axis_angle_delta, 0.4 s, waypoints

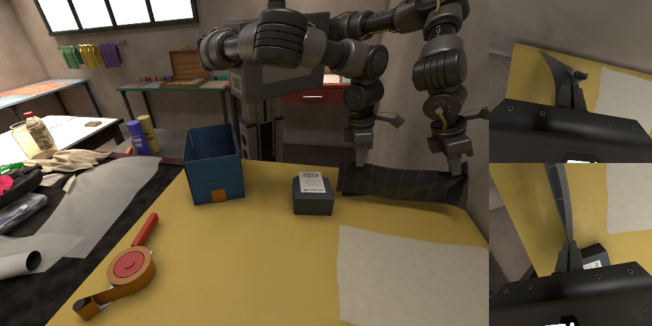R 497 30 960, 9 10 -99, 76 -65 0, 2. L 653 212 959, 27 31 -91, 76 -65 0, 2. Base. Camera 909 -500 1366, -79 29 -54, 40 91 -8

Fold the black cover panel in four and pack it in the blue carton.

right position: 0.0 0.0 0.0; gripper: 0.1
left position: 0.0 0.0 0.0; rotation: -0.92 0.27 -0.27 0.2; gripper: 0.0
